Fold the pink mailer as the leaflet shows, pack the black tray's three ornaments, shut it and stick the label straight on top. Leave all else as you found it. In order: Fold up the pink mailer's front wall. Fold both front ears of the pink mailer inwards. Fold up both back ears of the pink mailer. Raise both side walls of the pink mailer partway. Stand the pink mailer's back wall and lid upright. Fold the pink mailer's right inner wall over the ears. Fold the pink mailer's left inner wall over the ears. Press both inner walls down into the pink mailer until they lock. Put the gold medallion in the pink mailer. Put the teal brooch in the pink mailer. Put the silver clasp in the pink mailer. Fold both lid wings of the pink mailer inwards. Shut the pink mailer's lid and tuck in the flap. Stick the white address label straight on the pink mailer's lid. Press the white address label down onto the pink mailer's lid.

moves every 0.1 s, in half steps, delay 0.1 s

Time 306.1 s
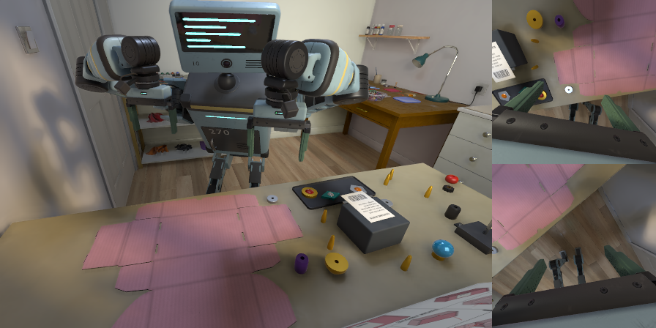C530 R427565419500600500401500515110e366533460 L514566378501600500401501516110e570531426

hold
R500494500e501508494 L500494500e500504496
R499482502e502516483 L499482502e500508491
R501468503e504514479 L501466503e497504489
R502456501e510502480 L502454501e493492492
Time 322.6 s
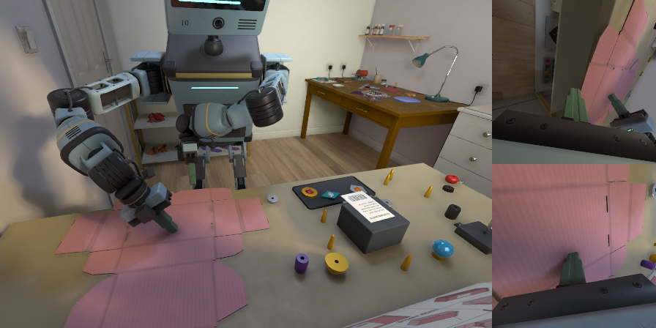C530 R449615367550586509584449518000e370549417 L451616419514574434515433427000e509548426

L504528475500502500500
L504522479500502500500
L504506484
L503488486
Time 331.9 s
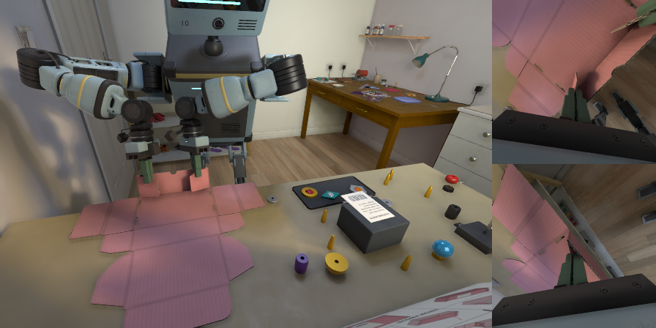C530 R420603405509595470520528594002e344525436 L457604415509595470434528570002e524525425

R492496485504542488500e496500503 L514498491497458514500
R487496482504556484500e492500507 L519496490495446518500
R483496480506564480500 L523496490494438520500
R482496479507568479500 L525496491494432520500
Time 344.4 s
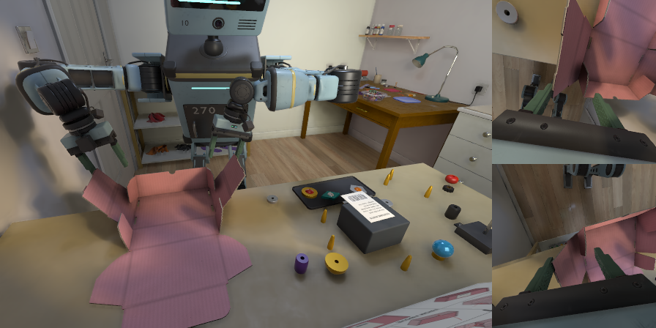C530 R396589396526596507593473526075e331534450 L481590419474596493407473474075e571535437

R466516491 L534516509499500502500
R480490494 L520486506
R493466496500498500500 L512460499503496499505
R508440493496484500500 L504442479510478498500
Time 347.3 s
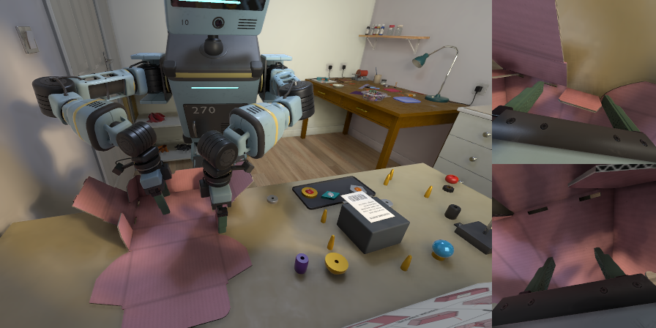C530 R437614390518598506473500596075e360543422 L477611378496599515527516405110e532542424

R500524500
R500524500
R500526500
hold
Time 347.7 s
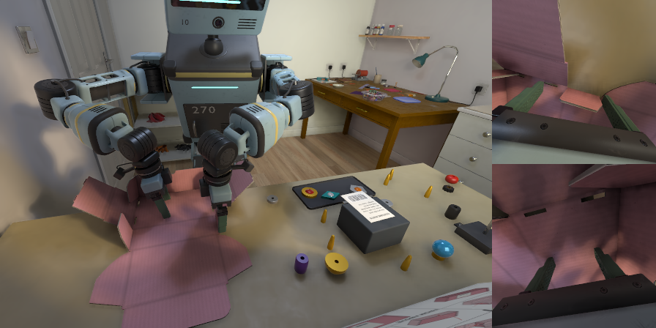C530 R437615390518598505473500596074e360544421 L477611378496599515527516405110e532542424

hold
L498500504
L499498511
L499488511
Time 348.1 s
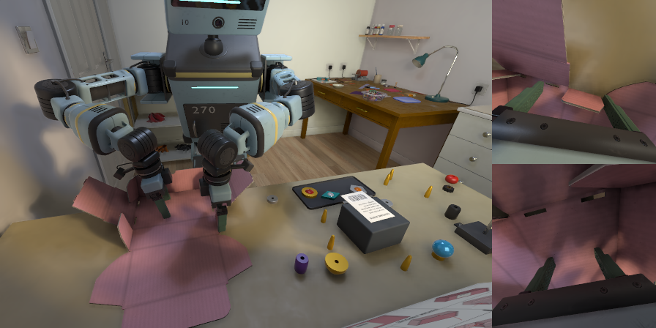C530 R437615390518598505473500596074e360544421 L477611379496599515527515405110e533541424

L496480512
L494476515
R500526500 L494476520
R500526500500500500500 L492474528
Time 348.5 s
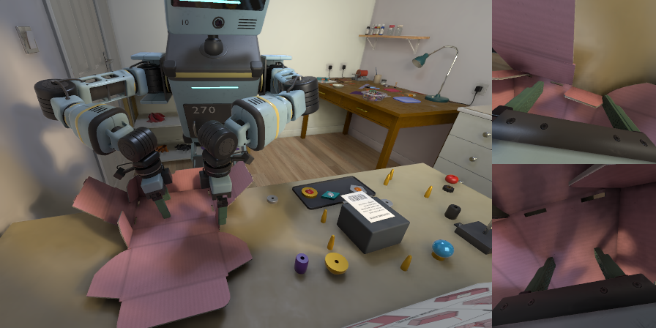C530 R437615390518598505473500596074e360544421 L477606381496599513527514405110e535539424

L490470536
L489472544
L485478551
L483486554e512478504
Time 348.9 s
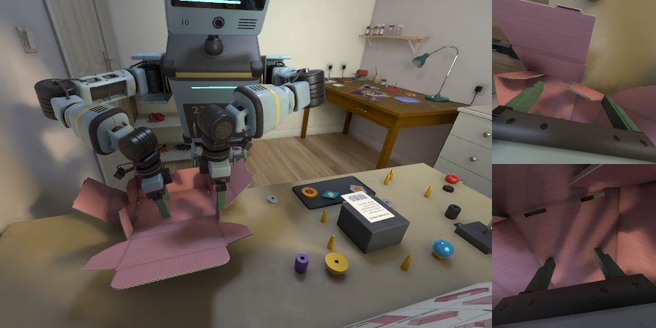C530 R437615390518598505472500596075e360544421 L476599388496599512527513405110e539534425

L485496555e512484504
L484506553
L488512545
L492514528
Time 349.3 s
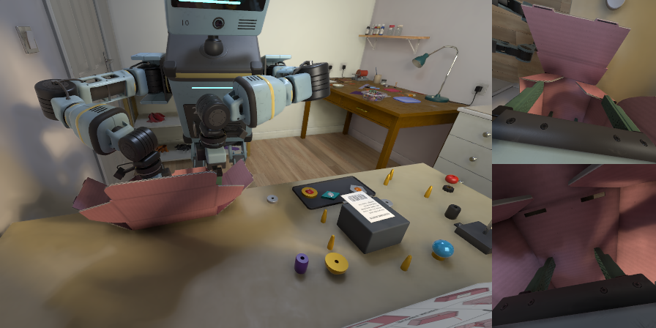C530 R437615390518598505472500596075e360544421 L472596399496599512527513405110e542529426

hold
hold
hold
L500518504496498498500
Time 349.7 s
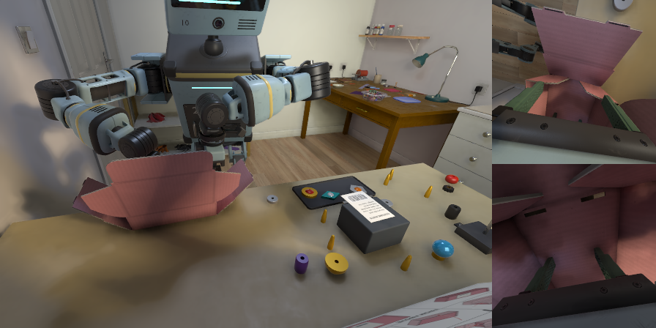C530 R437615390518598505472500596075e360544421 L472596400496599512527513405110e542529426

L498522508487498495500
L497524510487498495500
L497524510491498495494
L498522508
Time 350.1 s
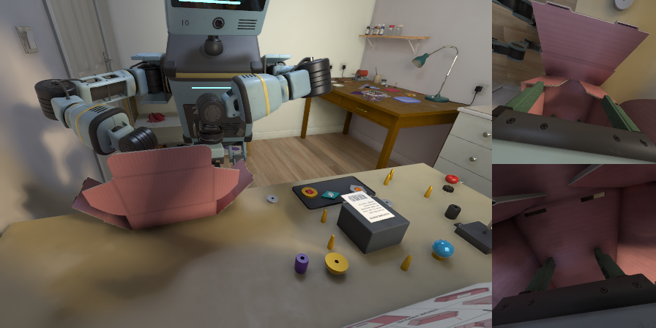C530 R437615390518598505472500596075e360544421 L471598401499600501529501404109e542527427

L495524509503500499484
L493526505502500501500
L490526502499500502484
L487528500496498503500
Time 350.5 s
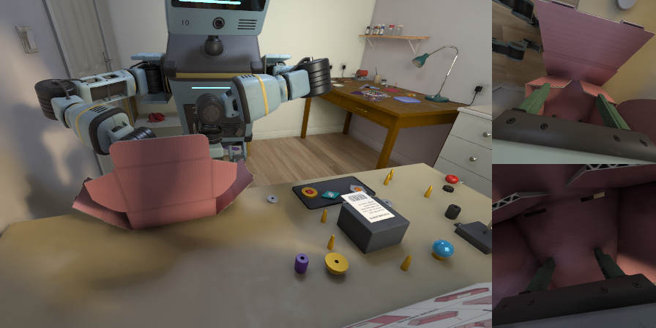C530 R437615390518598505472500596075e360544421 L470599402498600501529502404080e542527426

L485526499497498505492
L484530501497500505500
L485528499498500504493
L487532500499500502500
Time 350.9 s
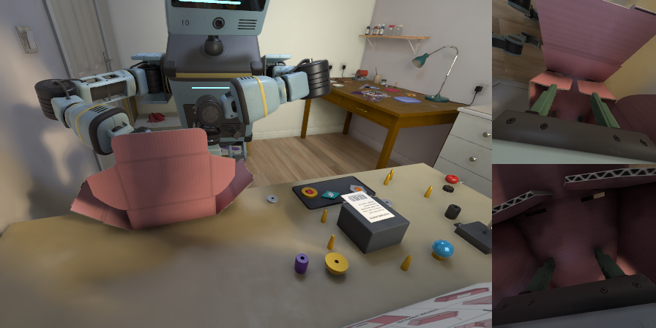C530 R437615390518598505472500596075e360544421 L467600401494600498530500404056e541528426

L485530499501500503495
L487530502
L492526503
hold
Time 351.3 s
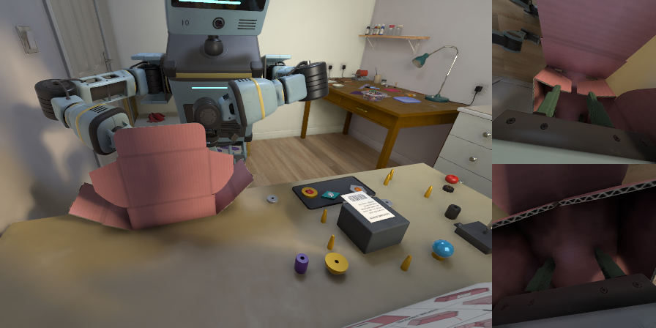C530 R437615390518598505472500596075e360544421 L465601401493600498530500405051e540529426

hold
R498514499498492499495
R496504498496476498489
R490498497492454498500e494492503
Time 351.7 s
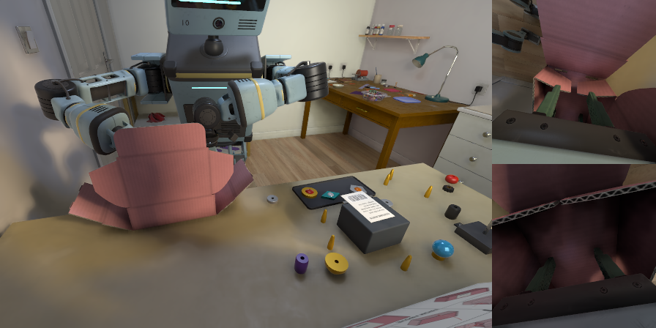C530 R437615391517598506467500594066e360544421 L465601401493600498530500405051e540529426

R485494494488436498495
R480486494485422499500
R478478495482416500491
R471452499480418499500
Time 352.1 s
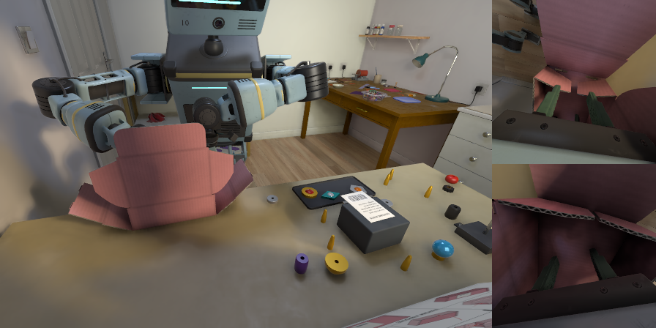C530 R434613390516599504426509566052e359543422 L465601401493600498530500405051e540529426

R466424500481426497494e458462528
R465400502484442496500e459456531
R465392502487460495494e460456533
R446406492489472494500
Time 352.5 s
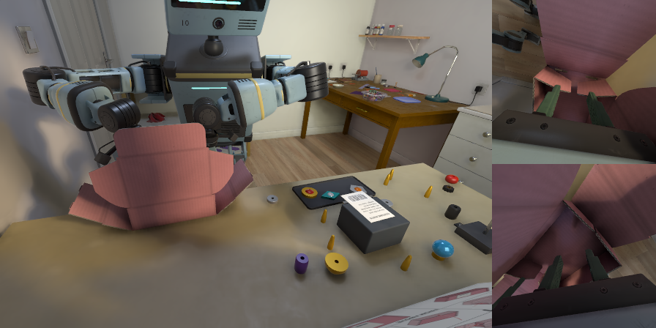C530 R427595390517598499404517521038e351536428 L465601401493600498530500405051e540529426

R422430480494480495496
R402460467496488495500
R391482459496494495497
R386494454498498495500e461510545
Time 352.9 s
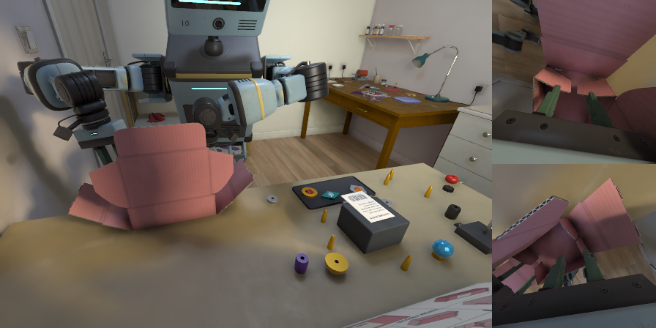C530 R409581385522597495403522507031e340532437 L465601401493600498530500405051e540529426

R387498453498498495493e474504534
R397508451498498495500
R412522452497498494500
R444548453496498495500
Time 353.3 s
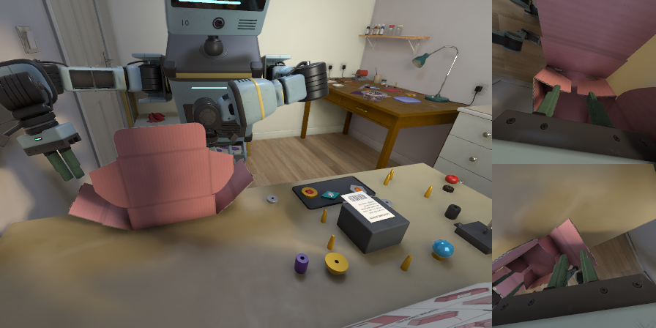C530 R383582374528596494404528505024e333535446 L465601401493600498530500405051e540529426

R474568455496498498496
R491578457496498498500
R493574458497498496500
R494558468
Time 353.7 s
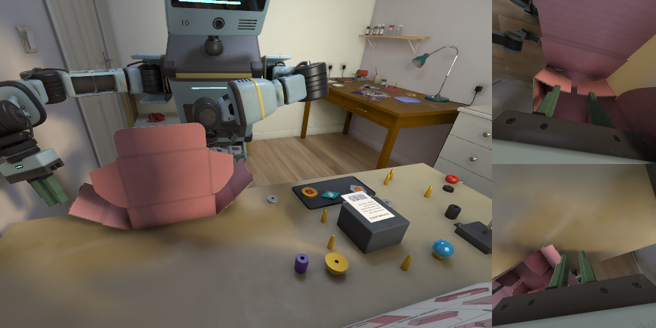C530 R379598364530595492405531502020e337541441 L465601401493600498530500405051e540529426

R495538479498500499500
R498520487e505500494
R498510495
hold
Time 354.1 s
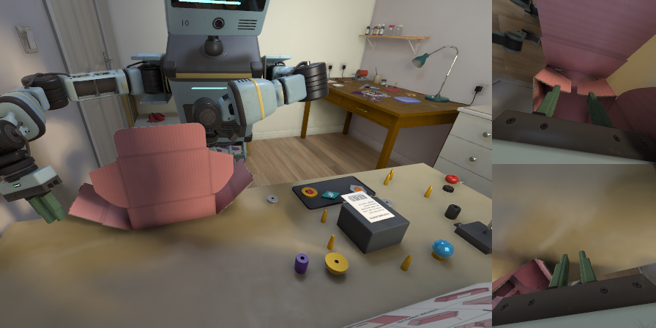C530 R379603362531595492405531502020e338542439 L465601401493600498530500405051e540529426

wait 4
R499502497
hold
hold
R519502503
R537498508498498499500
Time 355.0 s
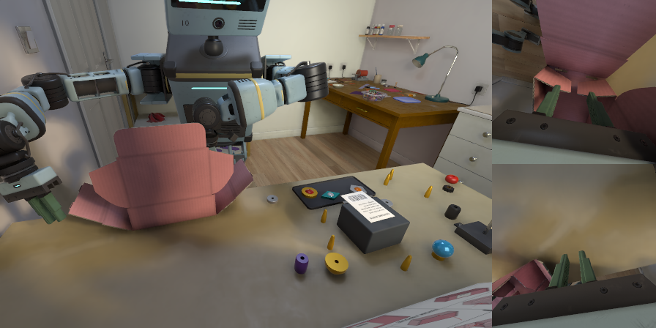C530 R379603362531595492405531502020e338542439 L465601401493600498530500405051e540529426

R543478509489490503500
R537458506478482507511
R539450507470476509500
R541454508466474514523
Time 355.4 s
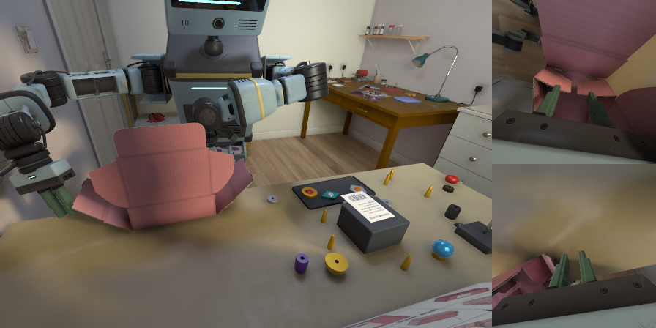C530 R388596363529594483404527490030e336540442 L465601401493600498530500405051e540529426

R545458508462476516500
R547460509462480516516
R550464512466490514500
R551472515469498511505e499484502
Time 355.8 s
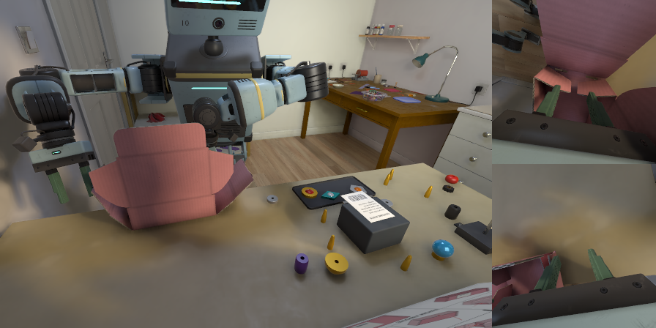C530 R396587365523590464405513471060e334538444 L465601401493600498530500405051e540529426

R549484523477502509500
R548494529486502506500
R543504525
R541510517499500502500
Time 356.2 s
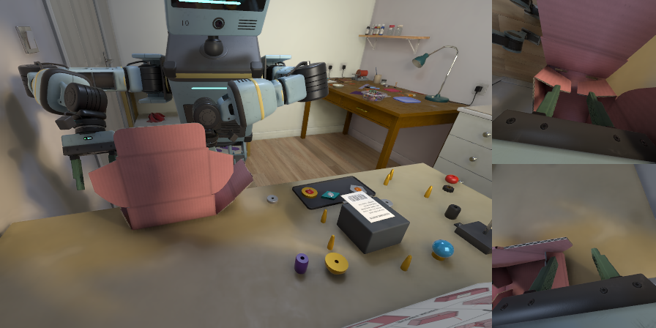C530 R408583371517584448405500470064e336535443 L465601401493600498530500404051e540529426

R538518513
R536526512
R531534509
R525540508
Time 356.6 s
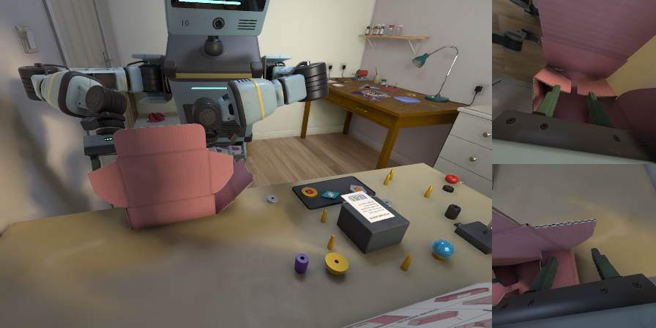C530 R415586374516583447404500471064e338536439 L465601401493600498530500404051e540529426

R518542505
R513546505502498501495
R508544502
R504544502502500501486
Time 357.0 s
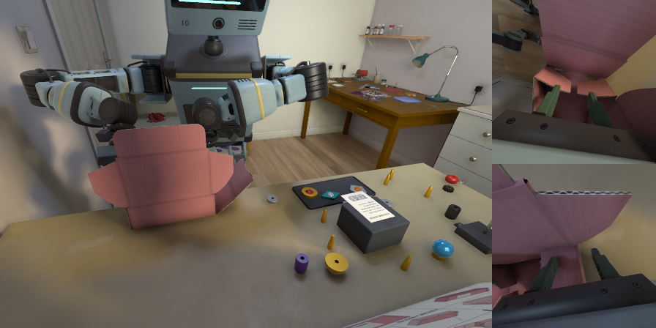C530 R420594375516583447405500470060e341540436 L465601401493600498530500405052e540529426

R502542501
R495542497502500501488e501508498
R495538497
R492534498504500502495
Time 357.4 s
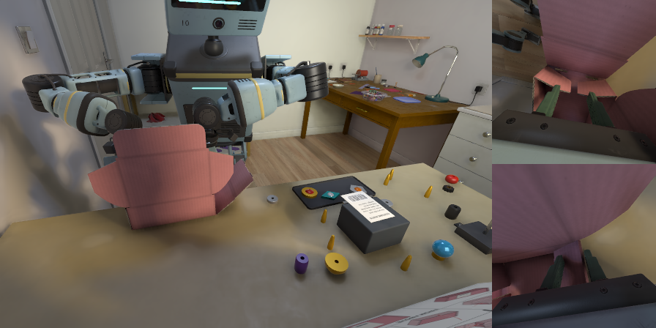C530 R421602375517583447405501470034e342543435 L465601401493600498530500405052e540529426

R493536496
R495540497
R493536496
R493532496
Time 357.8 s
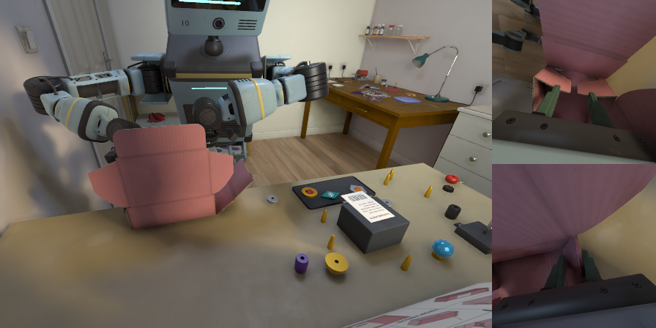C530 R421608375517584448405500470030e342545435 L465601401493600498530501405052e540529426

R495520497
R495512497499500502492
hold
R493506496502502501482
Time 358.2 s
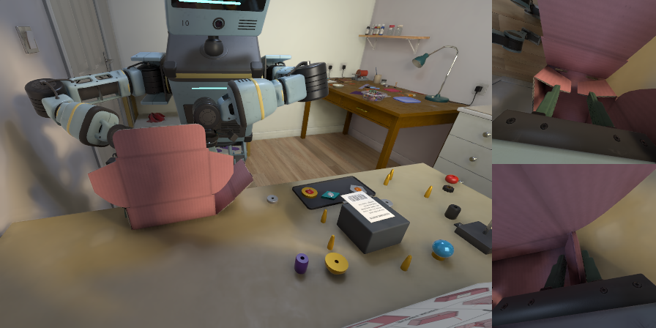C530 R420611375517584448405500470027e343546435 L465601401493600498530501405052e540529426

R490504497
R495504497500498500490
R496502498500498500491
R495502497
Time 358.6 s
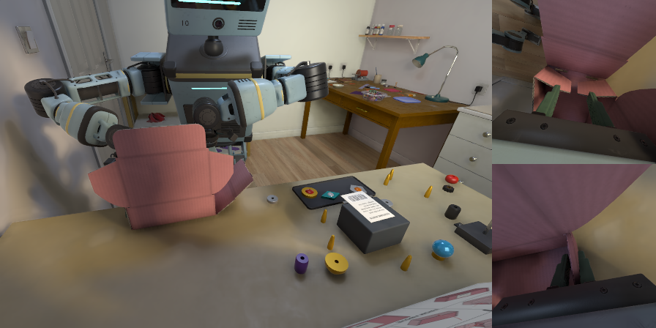C530 R419611375516584448404500471017e342546435 L465601401493600498530501405052e540529426

hold
hold
hold
hold
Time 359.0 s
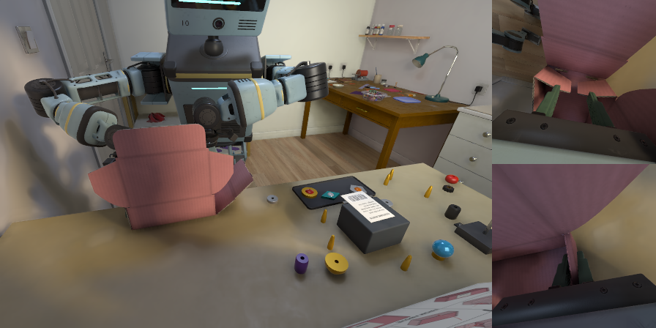C530 R419611375517584448404501470013e342546435 L465601401493600498530501405052e540529426

R500502500499500502490
hold
R503502499500498500496
R503502499
